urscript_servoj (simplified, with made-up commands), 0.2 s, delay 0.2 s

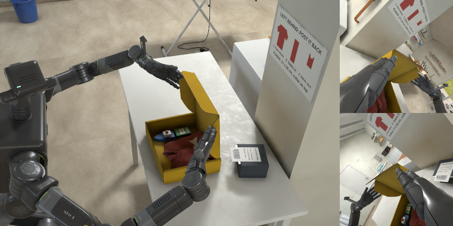R joints 80 49 -49 72 140 -61 29, 602 -183 267, -32 95 -5, 94 31 -9, 30, tips 56 104 74, 26 143 97, 4 155 100, -17 145 97, -39 122 86. L joints 73 48 -41 85 127 -52 41, 587 147 267, -25 -97 -5, -97 24 10, 30, tips 56 -104 75, 27 -143 97, 4 -156 99, -18 -145 97, -40 -123 85. Torso joints 174. Base. Camera 311 -1066 1187, 19 73 -66, 97 -25 0
right: servoj([1.4026, 0.8480, -0.8551, 1.2621, 2.4448, -1.0640, 0.4993])
right: rq_move(175)
right: set_thumb([0.056, 0.104, 0.074])
right: set_index([0.026, 0.143, 0.097])
right: set_middle([0.004, 0.155, 0.100])
right: set_ring([-0.017, 0.145, 0.097])
right: set_little([-0.039, 0.122, 0.086])
left: servoj([1.2713, 0.8413, -0.7095, 1.4884, 2.2251, -0.9046, 0.7119])
left: rq_move(174)
left: set_thumb([0.056, -0.104, 0.075])
left: set_index([0.027, -0.143, 0.097])
left: set_middle([0.004, -0.156, 0.099])
left: set_ring([-0.018, -0.145, 0.097])
left: set_little([-0.040, -0.123, 0.085])
set_torso([0.174])
set_base([0.000, 0.000, 0.0000])

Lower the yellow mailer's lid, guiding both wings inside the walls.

right: servoj([1.3962, 0.8416, -0.8579, 1.2986, 2.4360, -1.0369, 0.5168])
right: rq_move(178)
right: set_thumb([0.055, 0.104, 0.075])
right: set_middle([0.005, 0.153, 0.103])
right: set_ring([-0.017, 0.145, 0.098])
right: set_little([-0.040, 0.122, 0.086])
left: servoj([1.2721, 0.8273, -0.7188, 1.5096, 2.2104, -0.8853, 0.7295])
left: rq_move(179)
left: set_middle([0.005, -0.152, 0.104])
left: set_ring([-0.018, -0.145, 0.098])
left: set_little([-0.040, -0.122, 0.086])
set_base([0.000, 0.000, -0.0001])
